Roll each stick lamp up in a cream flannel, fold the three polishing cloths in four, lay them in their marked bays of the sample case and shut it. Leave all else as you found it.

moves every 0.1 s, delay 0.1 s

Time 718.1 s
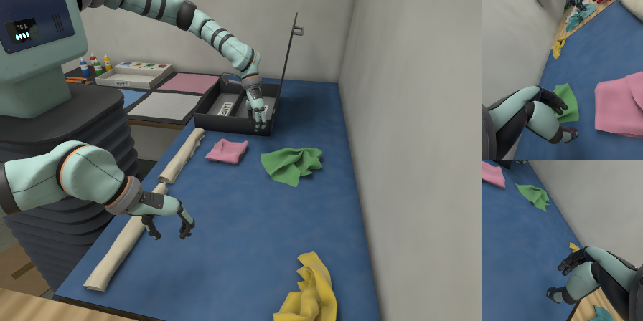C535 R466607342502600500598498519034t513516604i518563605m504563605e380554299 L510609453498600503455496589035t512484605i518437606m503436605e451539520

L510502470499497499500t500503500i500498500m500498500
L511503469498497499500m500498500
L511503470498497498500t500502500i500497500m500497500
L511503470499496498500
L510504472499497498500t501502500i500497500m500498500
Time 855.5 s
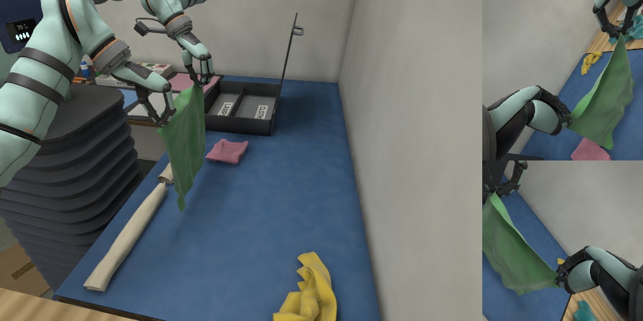C535 R461563373501600500600499493000t511538602i518546605m503545604e408560321 L473562422499600500412499548000t513464602i518453604m503455604e465516507

R496501501 L495502501
R492505502 L491506502500499499500
R489507502500500501500 L489508502
R489508503 L489508502
R491509502 L491509502
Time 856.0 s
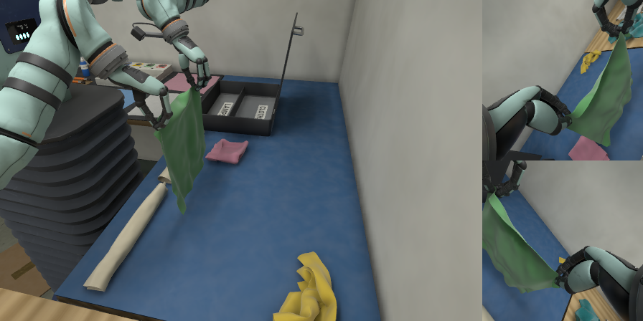C535 R458565374500600500600500493000t511538602i518546605m503545604e406562320 L471565422500600500412500547000t513464602i518453604m503455604e465518507

R493509502 L492510501
R497508501 L496509500
R500508500 L500508500
R502508499 L503508500
R504508499 L504508499
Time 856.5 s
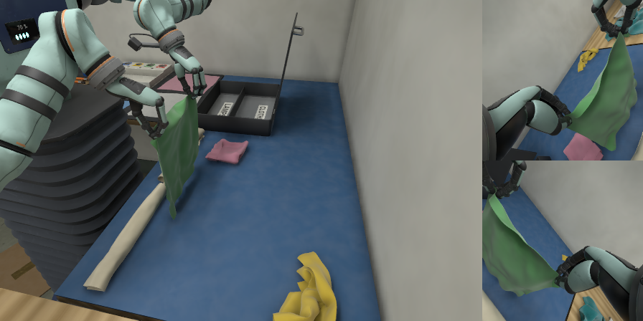C535 R456571374500600500600500493000t511538602i518546605m503545604e402566321 L468571423500600500412500547000t513464602i518453604m503455604e464523507

R505507499 L504508499
R505508498e495505502 L505508499
R506509498 L506508498
R506509498 L507509498
R507509498 L508509498
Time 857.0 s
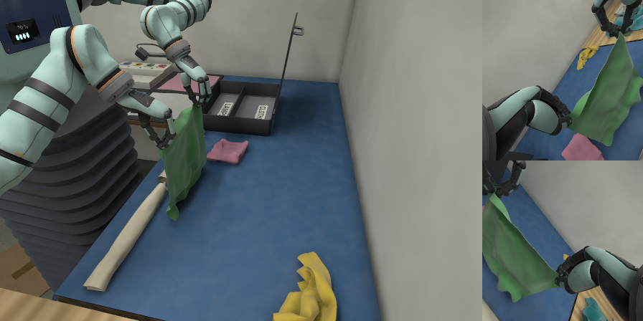C535 R460576373499600500600501493000t511538602i518546605m503545604e399568322 L472576422500600500412500547000t513464602i518453604m503455604e464526507

R509510498 L509510497
R511511497 L511511497
R513512496 L513512497
R515513496 L514513496
R515513496 L515513495500500499500
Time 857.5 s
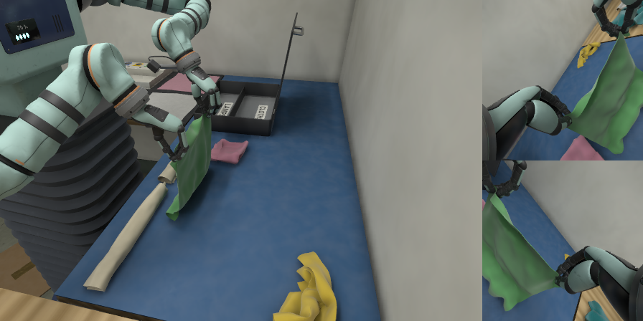C535 R466583372499600500600501493000t511538602i518546605m503545604e398568321 L478583421500600500412500547000t513464602i518453604m503455604e463530506

R516513496 L516514496
R516513495 L516514496
R515513496 L516513496
R515513496t503508497 L515512496
R515513496 L515512496
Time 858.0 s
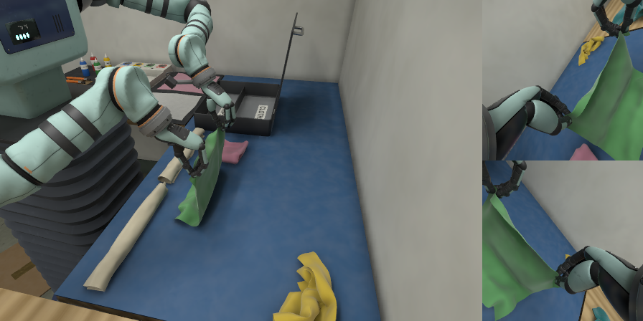C535 R475591370499600500600501493000t511538602i518546605m503545604e400567322 L488591418500600500412500547000t513464602i518453604m503455604e463535503

R515512496 L515513496
R515512496 L515513496
R514513496 L515513497
R514513496 L514513497e502503491
R515513496 L514513496
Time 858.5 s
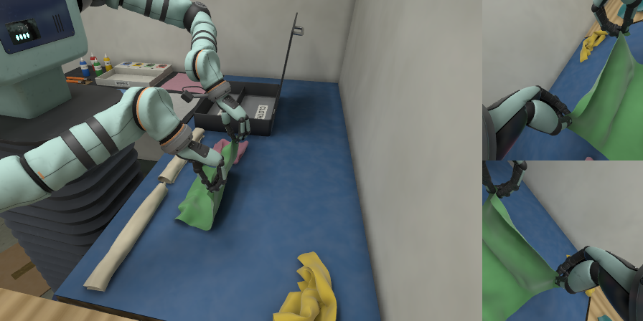C535 R484599367499600500600501493000t511539602i518546605m503545604e403566323 L497599416500600500412500547000t513464602i518453604m503455604e463538499

R515512496 L515512496
R514511496 L515511496
R514510496 L514509496
R514508496 L513508496
R513507497 L514507497
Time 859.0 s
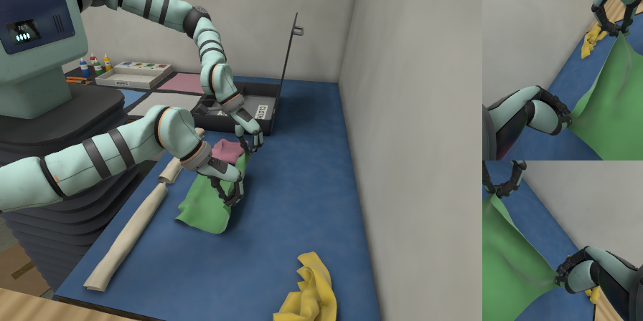C535 R493607365499600500600501493000t510539602i518546605m503545604e407565326 L505607413500600500412500547000t513464602i518453604m503455604e464541493

R513506497 L514506497
R514506496 L514506496
R514506496 L514506496
R514505496 L514505496
R514505496 L514504496
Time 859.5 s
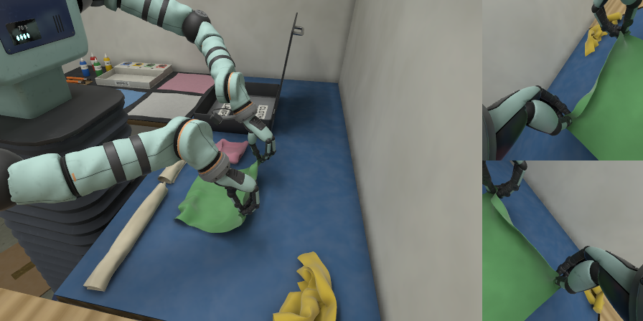C535 R501611363499600500600501493000t510539602i518546605m503545604e413563330 L514612411500600500412500547000t513464602i518453604m503455604e464542487

R514504496 L513504497
R512503496 L513504497
R511502497 L511503497
R510503498 L510502498
R508502498 L508502498
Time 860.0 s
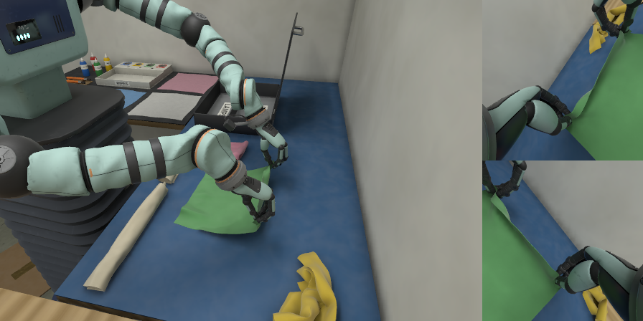C535 R509615361499600500600501493000t510539602i518546604m503545604e418560334 L522615409500600500412500547000t513464602i518453604m503455604e465543480

R506501498 L506501498
hold
R500498500 L500499500
hold
hold
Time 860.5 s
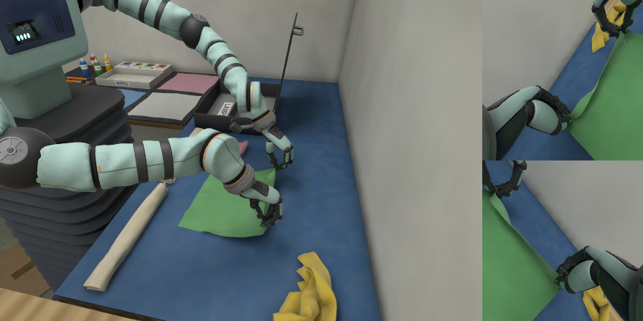C535 R513616360500600500600500493000t510539602i518546604m503545604e421559336 L525616409500600500412500547000t513464602i518453604m503455604e465543476

hold
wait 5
R494494501 L495494502
R489489503500500499500 L490490503500501501500
R485486504500501498500 L487487503500501502500
R483485504 L486486503e504490511
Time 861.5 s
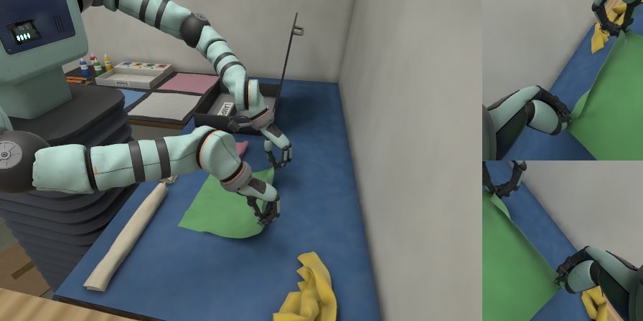C535 R511614361500600500600500493000t510539602i518545604m503545604e419560334 L523614409500600500412500547000t513464602i518453604m503455604e465543479

R483484504500500499500e490502488 L485485504501501502500e503490511
R482485504500500498500 L484486504501501503500e502493511
R482488505500501498500 L484489504e501494511
R482490505500501498500 L484492504500501503500
R482493505499501498500 L484494505501501504500
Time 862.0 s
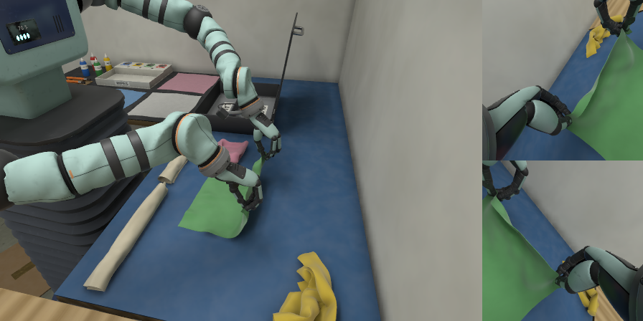C535 R501606363504600500600496491000t510539602i518545604m503545604e411563328 L515608411497600501412497548000t513464602i518453604m503455604e466538486

R482496505499501497500 L483496505501501504500
R482497505499500497500 L483497505501501504500
R481498506499500497500 L484497505501501505500
R482499506499501496500 L484497505501501505500
R484499505499501496500 L485498505502500505500
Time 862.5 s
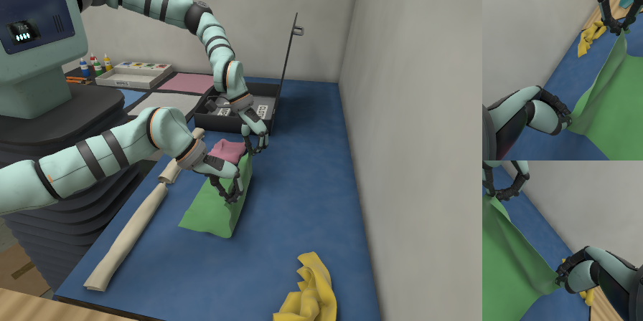C535 R492605366510599498599490490000t510539602i518545604m503545604e403568325 L506606414489599503414489550000t513464602i518453604m503455604e466537491

R485501505499500497500 L486501505502500505500
R486503505499500497500 L487503504501500505500
R486507504499500496500 L488506503501500504500
R487510504499500496500 L489509503501500504500
R488512504499500497500e489504499 L489511503501500504500
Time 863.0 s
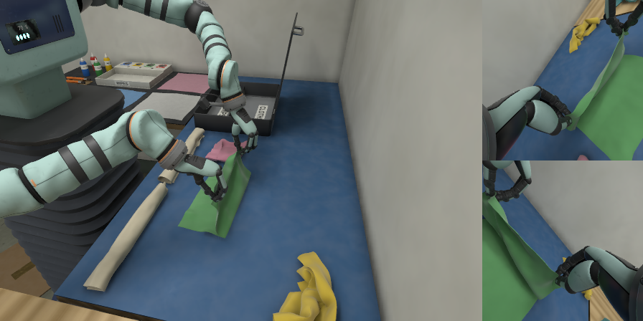C535 R484607368517598496598482490000t510539602i518545604m503545604e395572325 L499608416481598505415481550000t513464602i518453604m503455604e465537493

R488513504500500497500 L489512504501500504500
R488513503499500497500 L490512504501500504500
R488513503499500497500 L490511503501500503500
R488511504500500497500 L489510503501500503500
R488510504500500497500 L489510503500500503500
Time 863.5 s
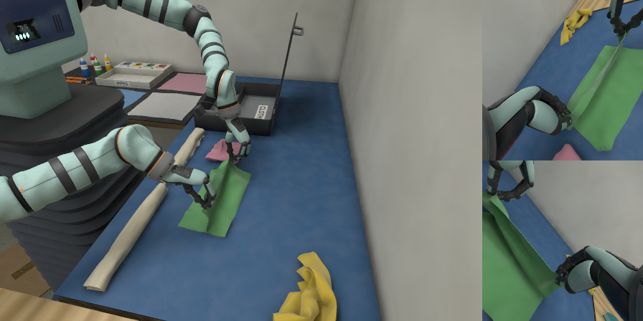C535 R478614370523597494597476490000t510539602i518545604m503545604e389575326 L493615418474596507417474549000t513464602i518453604m503455604e464540493

R488511504499500497500 L489509503500500503500
R488511503499500498500 L489509503501500502500
R488510503499500498500 L490509503501500502500
R489509503499500498500 L490508503501500502500
R490508503500500498500 L492507502500500502500
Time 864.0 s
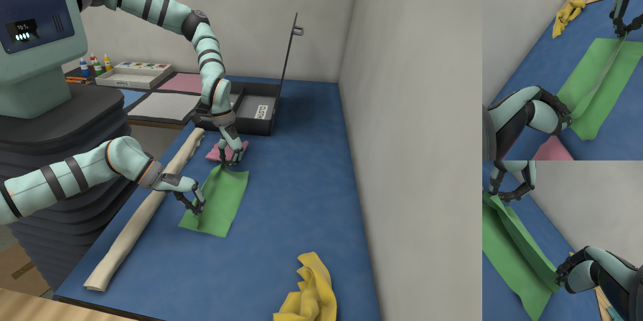C535 R472621372528596493595472490000t510539602i518545604m503545604e382578327 L487621419469595508418469549000t513464602i518453604m503455604e462543493

R492505502500500498500 L494505502
R495502501 L496502501
hold
hold
hold
hold
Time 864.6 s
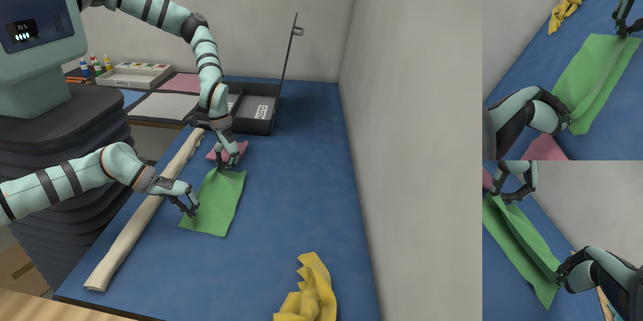C535 R469624373530595493595470490000t510539602i518545604m503546604e379580328 L485624420467594508419467549000t513464602i518453604m503455604e462545494

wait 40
R498501501e502499498 L498500501501500501500
R496503501 L498502501
R494503501499500500500 L499503500500500501500
R493503502 L499503500500500502500
R494503502 L498502501501500502500
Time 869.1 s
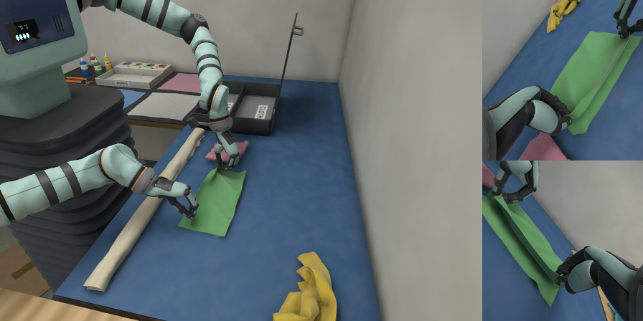C535 R468625373530595492595470490000t510539602i518545604m503546604e378580328 L485625420466593509420466549000t513464602i518453604m503455604e462545493

R495503501 L498501500
R497501501 L499500500
hold
R499499500
L499499500
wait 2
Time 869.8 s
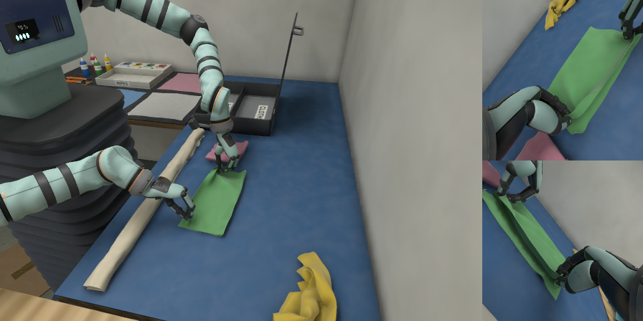C535 R466627373530595492595470491000t510539602i518545604m503546604e377580328 L484626420464593509420464548000t513464602i518453604m503455604e461546492

hold
R498498501t504504498i499495498m501499499 L498498501t501494498i499505498
Rt503497501i499500500m500502500 L496498502t500497499i499503499m500499500
R498498501t503491503i499504501m500503501 L496498502t500504501i500498500m500496501
R497498501t503487503i500508501m500506501 L496498501t500511502i500493501m500492502
R497498500t504489502i500505501m500503501 L496498501t500509502i500495501m500494501
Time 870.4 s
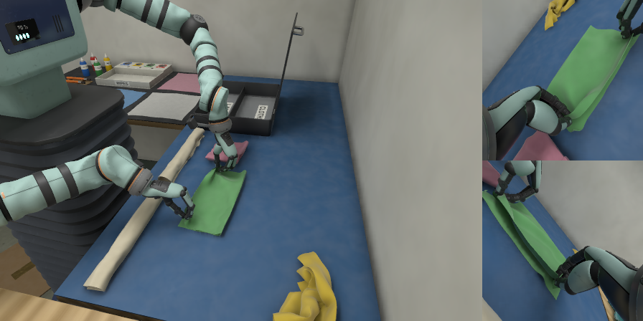C535 R465626374530595492595469491000t511535604i518547605m503548605e376580328 L483626421464593509420464548000t513465603i517452604m503453604e461546493

R497498500t501490500i500507500m500506500 L497497502t500511501i500492501m500492501
R497497501t500498500i500501500m500501500 L497497502t500504500i500497500m500497500
R496497501t499496500i500505500m500506500 L498497502t500508500i500493500m500493500
R495497501t500499500i500502500m500503500 L498497502t500502500i500498500m500498500
R494494501t500496500i500505500m500505500 L499494501t500505500i500495500m500495500
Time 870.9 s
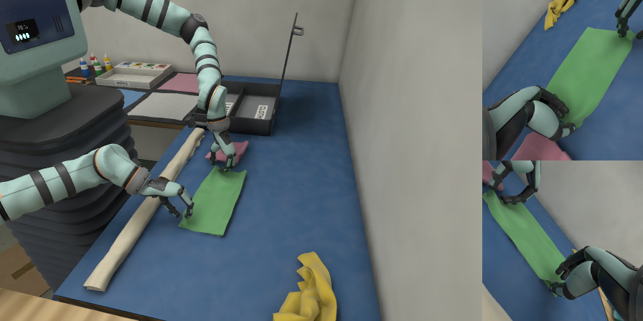C535 R464626374530595492595469491017t513524605i518554605m503554605e375580328 L482625422464593509420464548022t513478604i518443605m503443605e461545494

R492491500t500498500i500501500m500501500 L499492501t500502500i500498500m500498500
R492490500t500496500i500504500m500504500 L499490502t500503500i500497500m500497500
R494490499t500498500i500502500m500502500 L499489502
R496493498500499500500t500497500i500503500m500503500 L500489503
R498495498500498500500 L500490503500501500500t500501500
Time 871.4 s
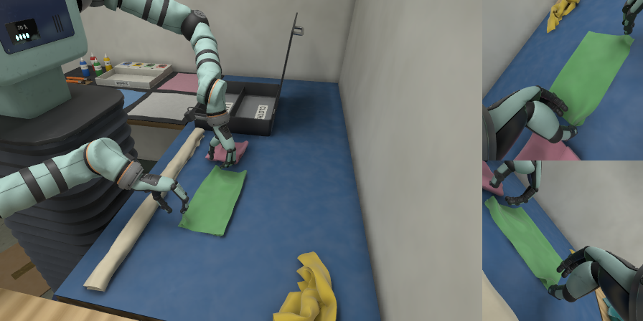C535 R461622374530595492595469491025t513521605i518559605m503559605e372580327 L482621422464593509420464548029t513481604i518440605m503440605e462543496

R500496498499497501500t500498500 L501491504
R501497497499495501500i500501500m500501500 L501491505499501499500
R501497497500493501500e509489484 L501490505499501498500
R502496497499491502500t500499500i500501500m500501500 L501490506499501497500t500501500
R503496496499490502500 L501490507499501497500
